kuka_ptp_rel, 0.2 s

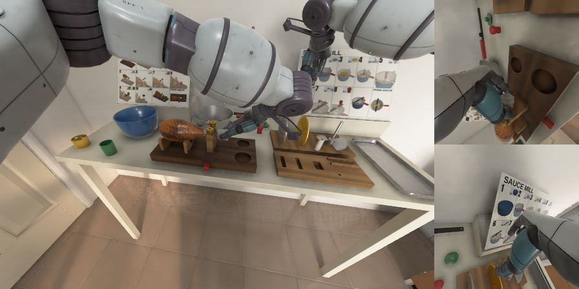R joints 147 45 -94 82 65 -99 81, 889 -368 242, -1 -1 -100, 64 -77 0, 59, tips 22 4 153, 21 112 155, 9 54 93. L joints 151 5 -113 97 76 -103 45, 720 -32 105, -2 85 -53, -92 19 34, 31, tips 22 -35 153, 34 -85 155, 9 -86 154. Torso joints 279. Base. Head 0 36. Camera 266 0 393, 80 0 -59, 0 -100 0

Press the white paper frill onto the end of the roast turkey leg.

R: PTP_REL {A1 0.00, A2 -0.17, A3 -0.03, A4 -0.04, A5 -0.02, A6 -0.08, A7 0.07}
R: GRIP(58.6)
L: PTP_REL {A1 -0.02, A2 0.50, A3 -0.09, A4 0.34, A5 -0.20, A6 0.16, A7 -0.05}
L: GRIP(15.8)
